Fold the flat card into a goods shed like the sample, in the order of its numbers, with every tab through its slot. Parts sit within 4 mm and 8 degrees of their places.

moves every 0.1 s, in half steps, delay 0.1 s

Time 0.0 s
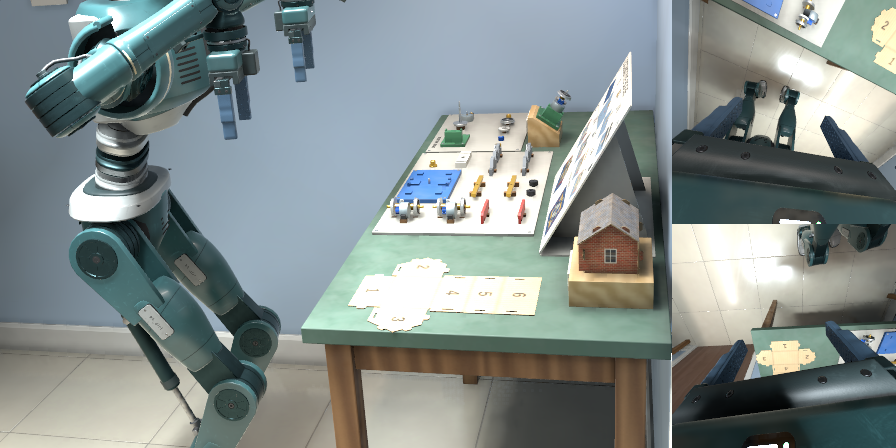C520 R450596636499600500511500599110e394569595 L478592712501600499489499401110e482547786

hold
B500499500
B501496501
B502492501
B502489502
B503485502
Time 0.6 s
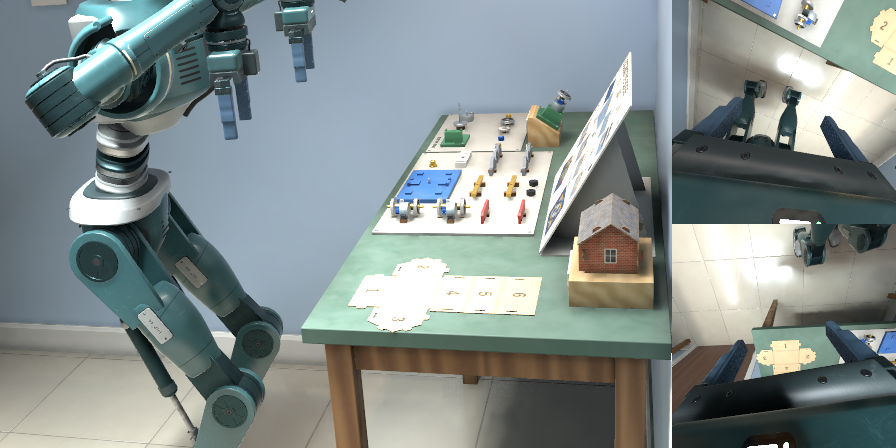C520 R451596634499600500510500599110e394569592 L478592710501600499489499401110e482548784

B504481503
B504478503
B504475504
B505473504
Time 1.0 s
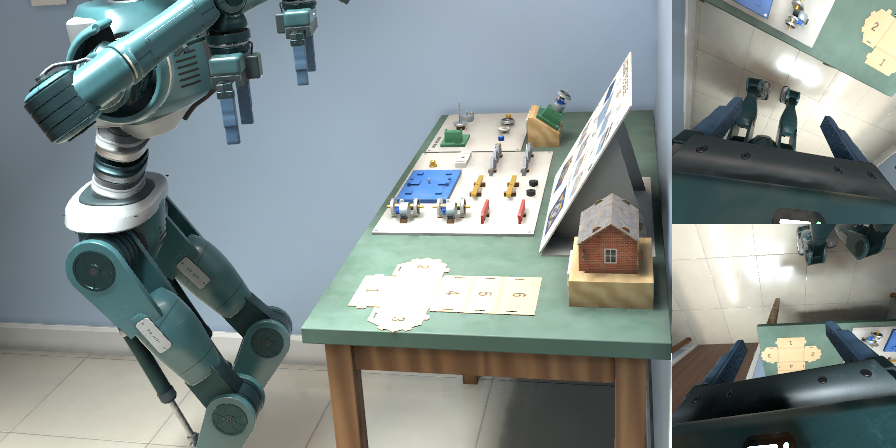C520 R452597625499600500509500600110e396569583 L479592702501600499490499400110e483548775

B506470505
B507468505
B507466505
B507465506
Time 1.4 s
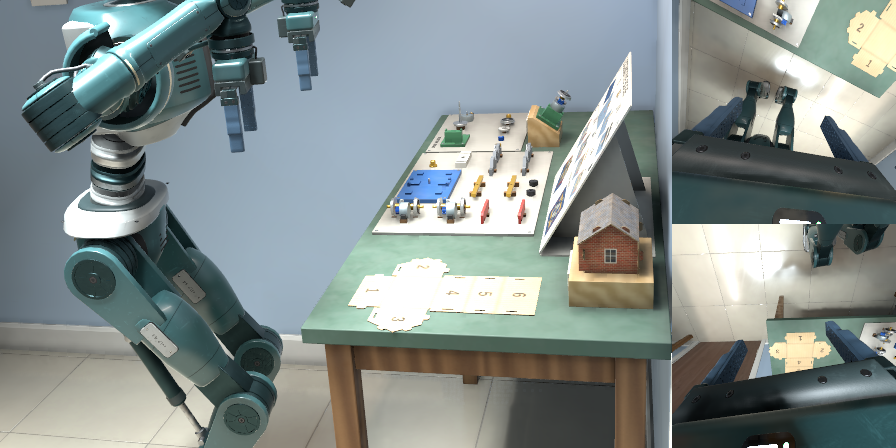C520 R455596612499600500508500600110e400569569 L481592690501600499492499400110e483547762

B507464506
B507463506
B508462506
B508462506
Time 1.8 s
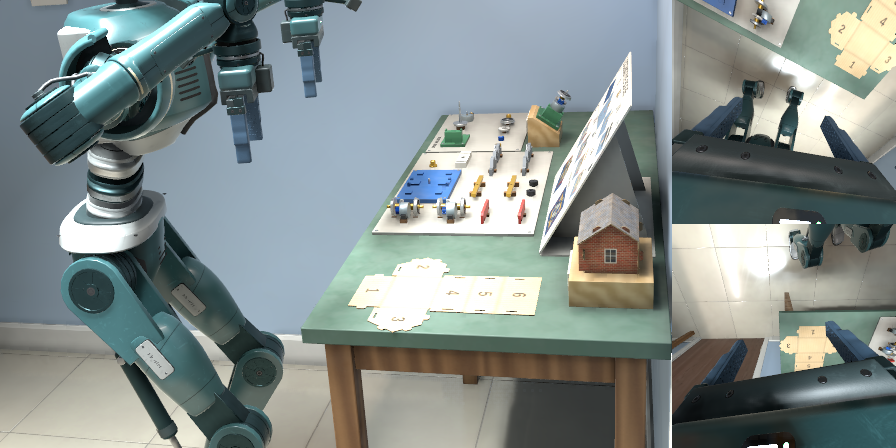C520 R459596597499600500506500600110e405569552 L483592675501600499494499400110e484547747

B507463506
B507464506
B507465505
B507466505
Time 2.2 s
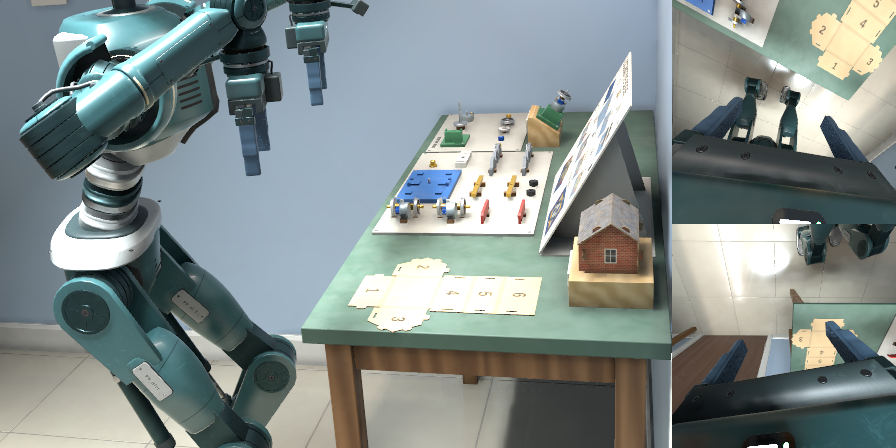C520 R463596582499600500504500600110e409569536 L485592660501600499496499400110e485547732

B506468505
B506470505
B505473504
B505476504
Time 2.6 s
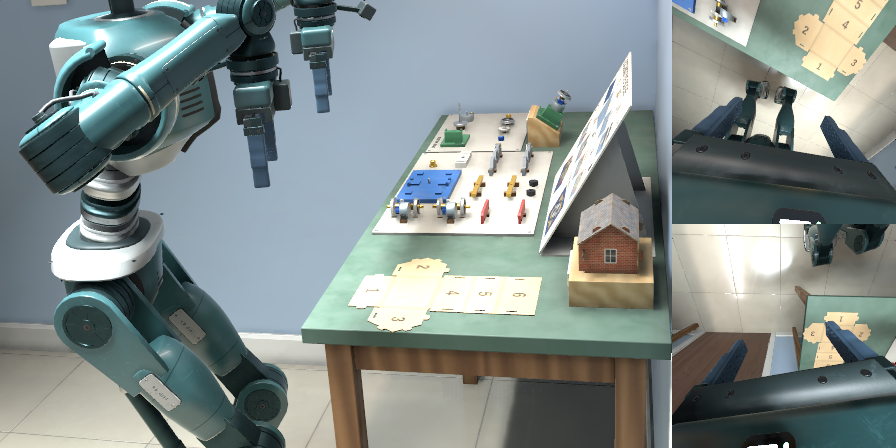C520 R466596568499600500503500600110e413569522 L488592647501600499497499400110e487547720

B504479503
B504482503
B503485502
B502488502
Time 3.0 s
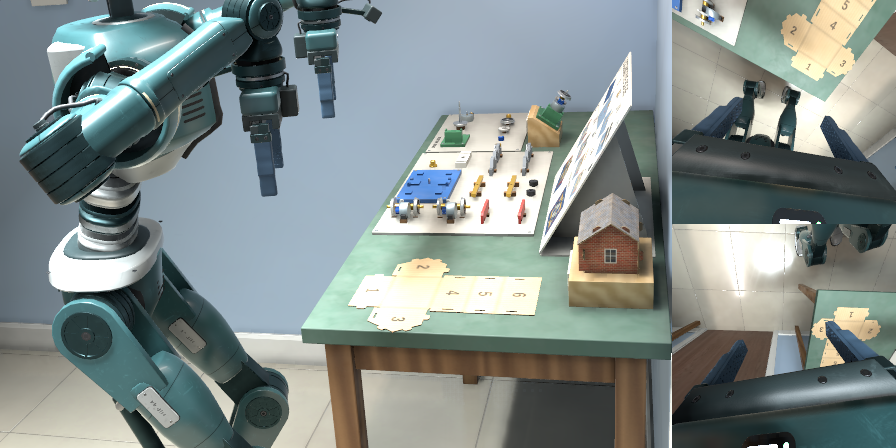C520 R469596560499600500502500600110e416569514 L490592639501600499498499400110e488547712

B501492501
hold
hold
R502502506500502500460 L503504501500500500460
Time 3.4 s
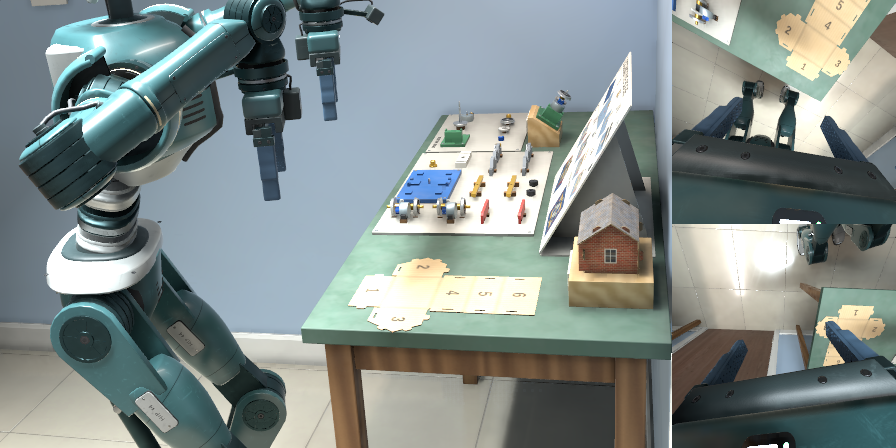C520 R469597557499600500502500600110e417569512 L490592636501600499498499400110e488547710

R514522527500514500460 L516524491496502501460
R527544550500528500460e532466505 L529546482491504501460
R536556567502536499500 L539558478488504504460
R539560575502540499500 L542564476485506503460
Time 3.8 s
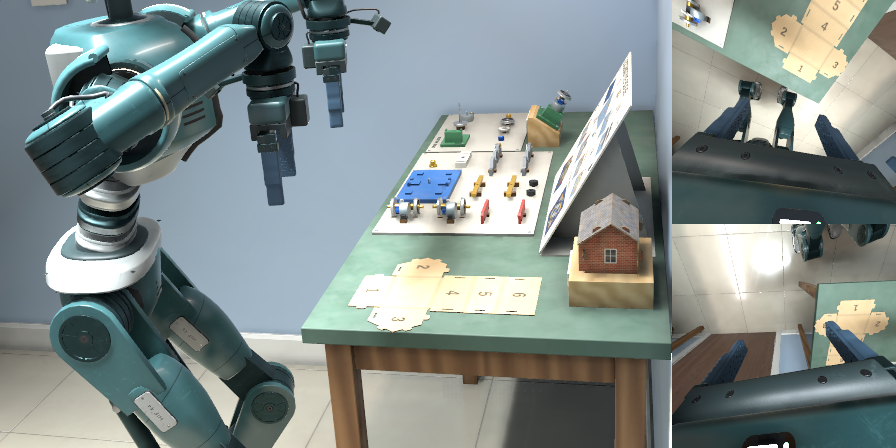C520 R473603565499600500516500599110e423562514 L494599634500600495496495400084e490554710

R541564577501546497460e576452523 L545570474484506501460
R540570579502550496500e588464532 L545574474482506502460
R540572579502552496500 L545576474482508502460
R541572577503554498500 L545574477482508502460
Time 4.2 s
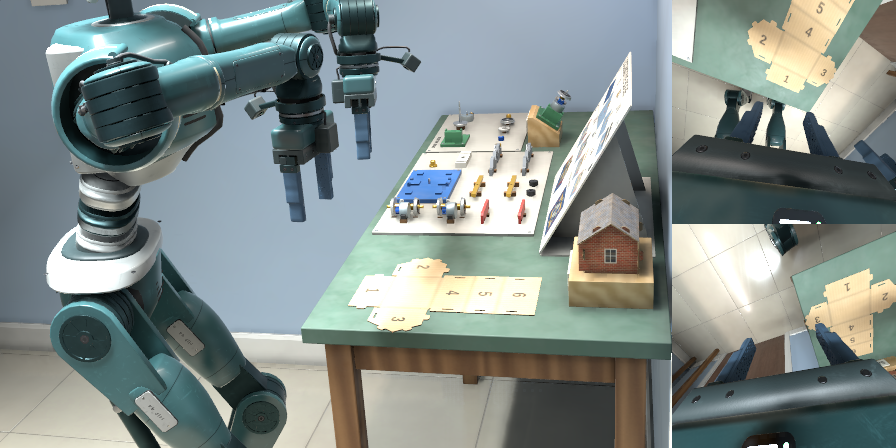C520 R481618582500600500549500587075e443553521 L504615628497599483492483402048e492567711

R538570573503558498500 L540572477481508504460
R534568567502560496500 L537570477481508504465
R531566559502558496500 L534568479480508502500
R529562553502558496500 L529564482480508502500
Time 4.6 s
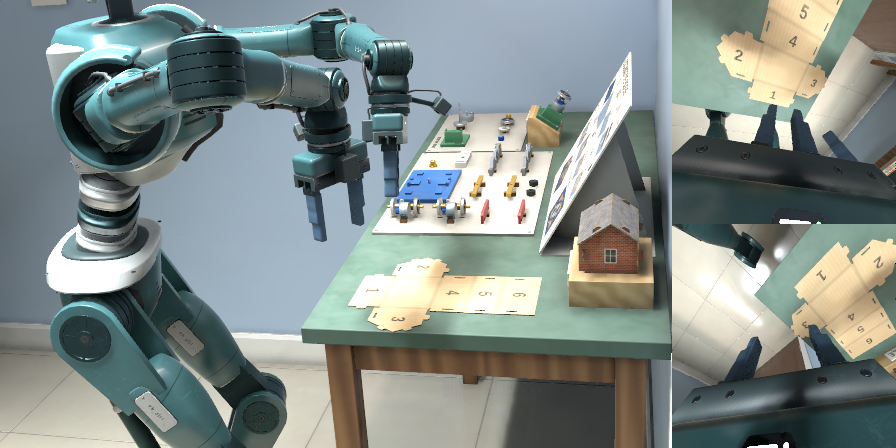C520 R489633597502600500581499558067e462552534 L513631624493595470486469406012e492580710

R525558546502558496500e557514551 L525558487481506504500
R521554537503556498500e545516544 L521554488481506504500
R515548529503554498500 L518550490482506502500
R513544523501552497500 L513544491484506501500
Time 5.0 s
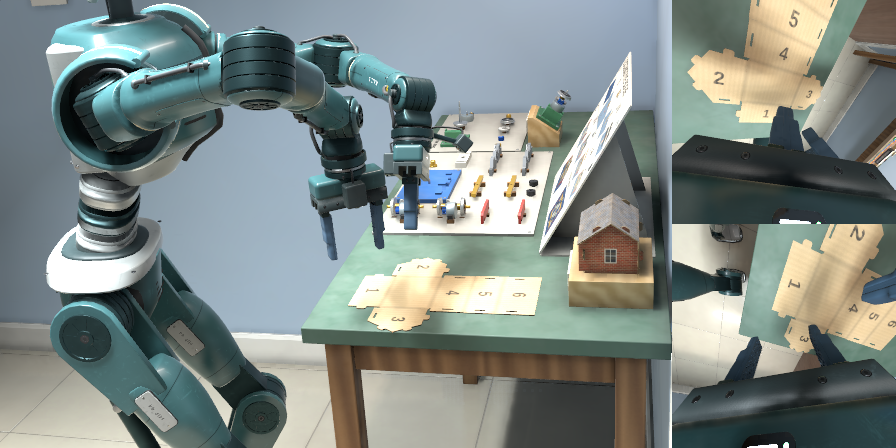C520 R494646607503600500598497518067e473556544 L519644621489590457482456412000e490591711

R509538516501548497500 L510538493484506501500
R505532511502544499500 L507532495485506503500
R503528505502538499500 L503528498487506502500
R502522503502532499500 L502522499489504502500
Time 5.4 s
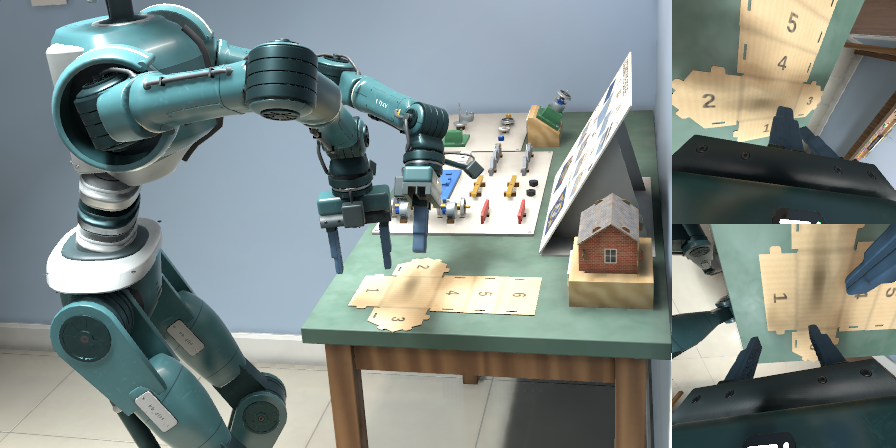C520 R495654610504600499598496483067e477561548 L521653620485584448478446419000e488599711

R501512502502518499500 L503512501
L500504500499500498500
hold
L500500500500500500500
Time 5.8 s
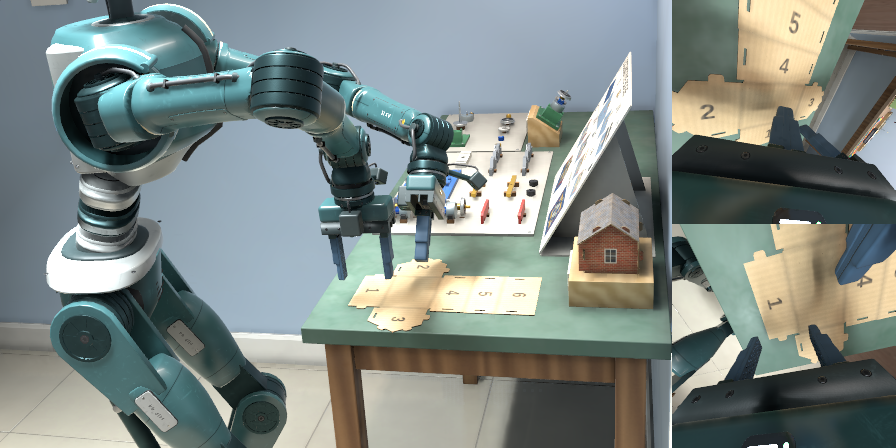C520 R495656610504600499596496472067e477563548 L521655620484582445477443421000e488600711

hold
hold
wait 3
L499498498
hold
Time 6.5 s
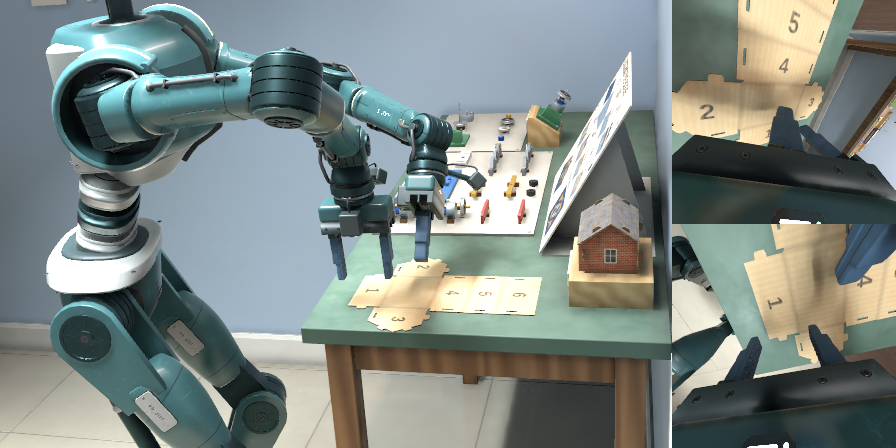C520 R495656610504600499596496472067e477562548 L521655620484582445477443421000e488600711

hold
hold
R501522504 L514520510500502500500
R498544508 L525540519
R499544506 L517544515
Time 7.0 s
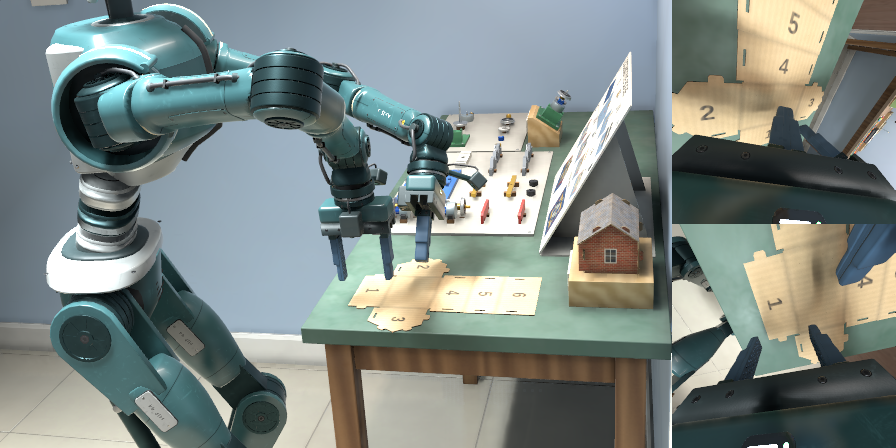C520 R495660611504600499596496472067e479566550 L523658621484582445477443421000e487602710

R501532502e504532502 L505536504
R500522500e499532496 L500528500
R500516500 L500524500
R500514500 L500520500
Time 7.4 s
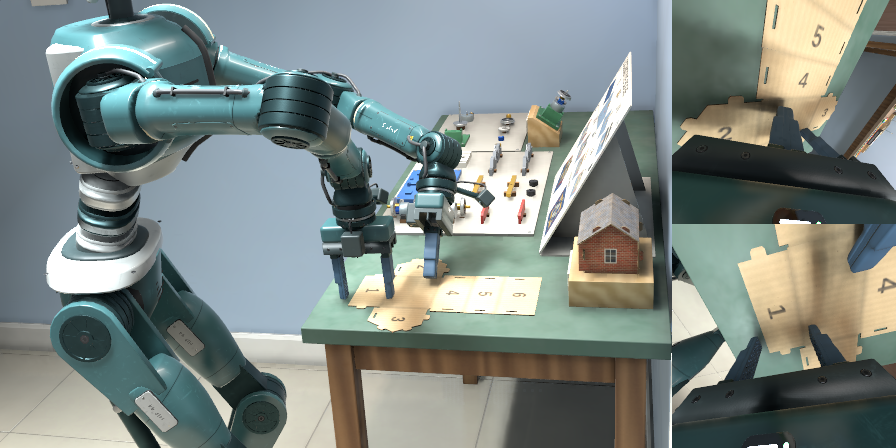C520 R495666611504600499596496472067e479571550 L524665622484582445477443421000e486605708

R500512500 L500518500
L500520500
hold
hold
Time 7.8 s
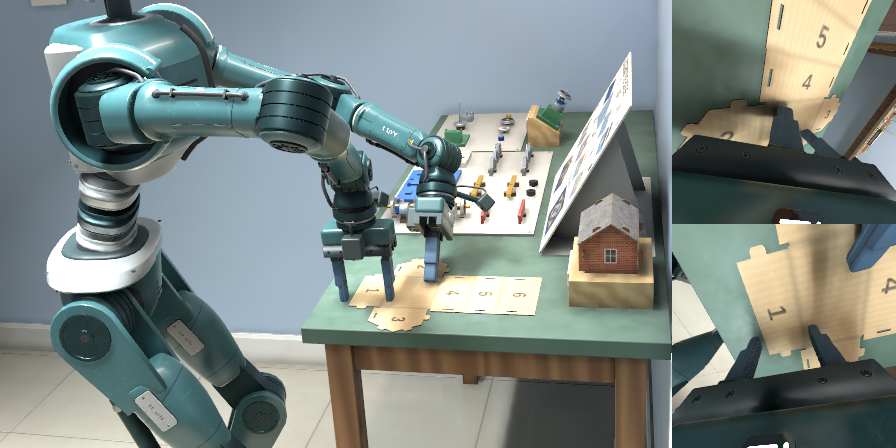C520 R495667611504600499596496472066e479571550 L524666622484582444476442422000e486605708

R507508500 L500522500
R513504498 L500524500
R516504499
R516502499
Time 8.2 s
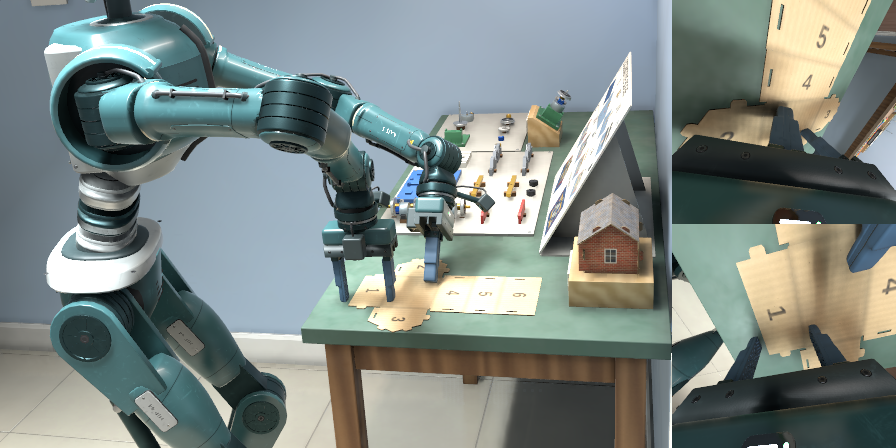C520 R496667611503600499596497472067e480572550 L524666622484581444476442422000e486605708

R513500498
R506496498
R502496499
R498500501
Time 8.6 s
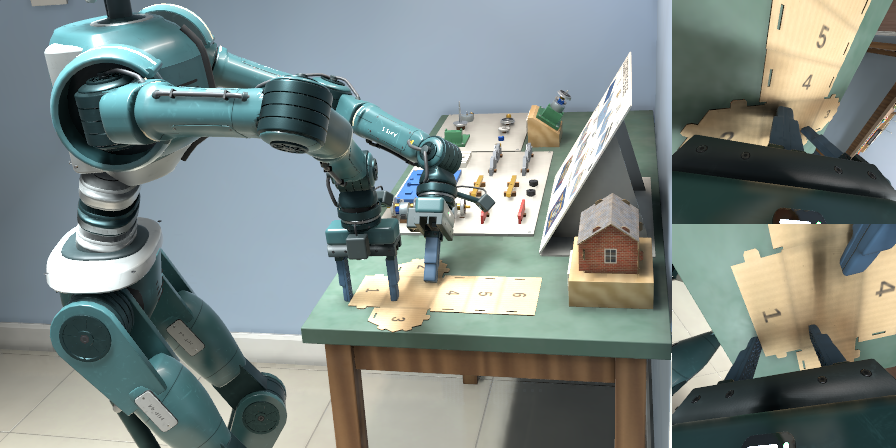C520 R497666611504600499596496472067e479571550 L524666622484581444476442422000e486605708

R497506502
R500508500
R508504497
R511504495
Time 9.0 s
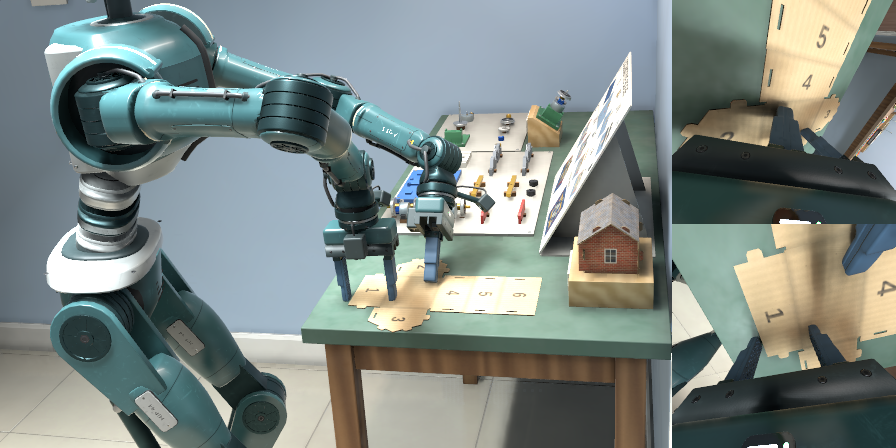C520 R496667612504600499596496472067e480572550 L524666622484581444476442422000e486605708

R509500496
R508494497
R508486497499500498500
R509478496
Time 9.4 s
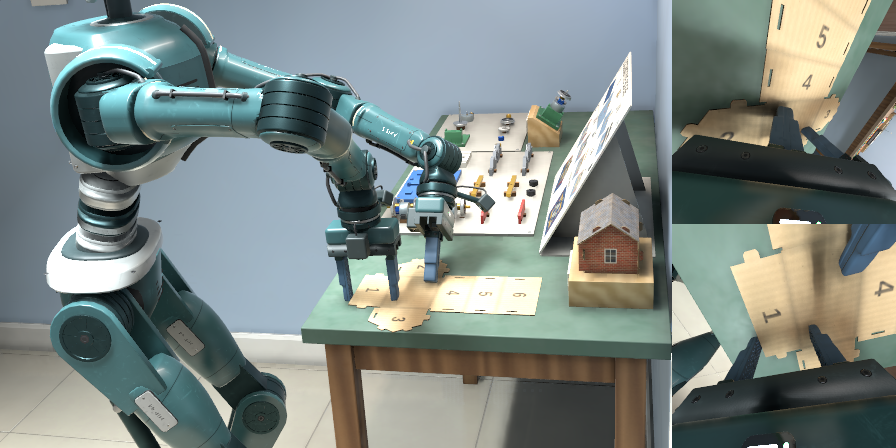C520 R497666611504600499596496472067e479571550 L524666622484581444477442422000e486605708

R512474496
R517474496 L498526501503502501500
R518474495
R523476494
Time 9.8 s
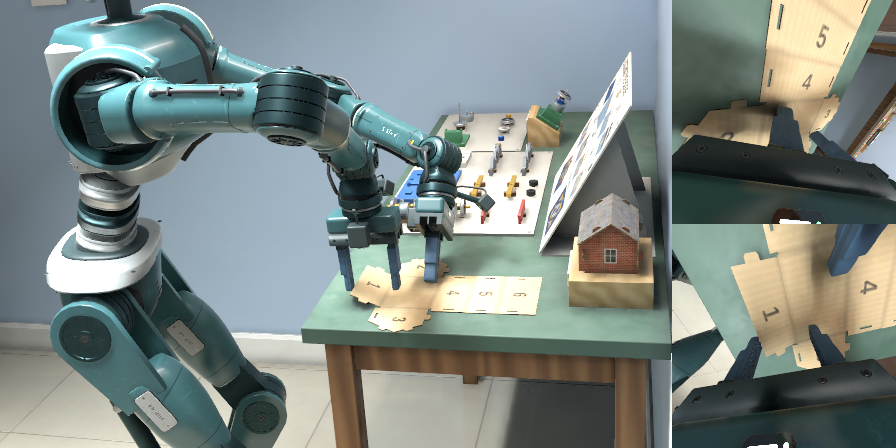C520 R499660611504600499596496472067e478568548 L524666622484581444476442422000e486606708

R524480493
R524484493
R524486493
R524490493502500499460
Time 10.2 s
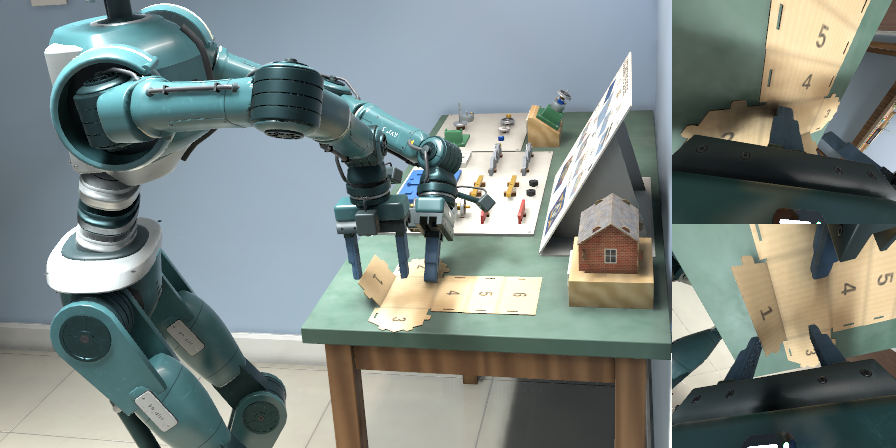C520 R503656610504600499596496472067e478566548 L524666622484581444476441422000e486606708

R517502496511500498460e490500485
R509512499522500497460e478510469
R499516503530500494460
R493516505535498491462
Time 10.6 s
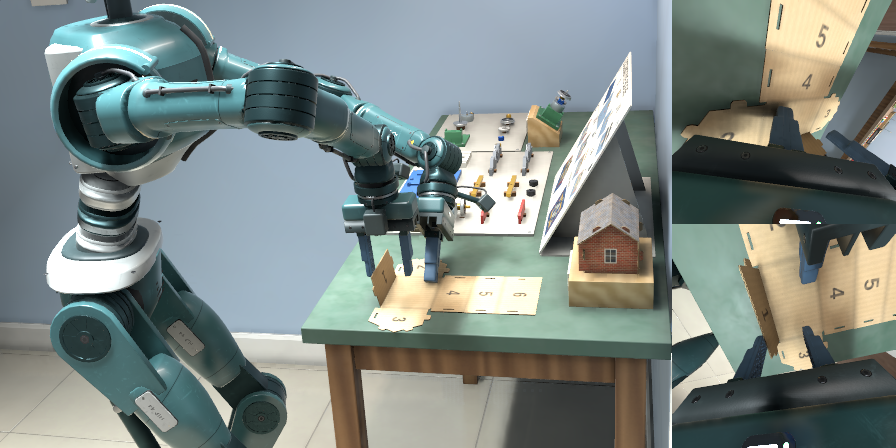C520 R505656609506599510596497472042e473568541 L524666622484581444476441423000e486606708

R493512507536498492500
R491510508537500494500
R491510508537500494500
R495510506533500495500
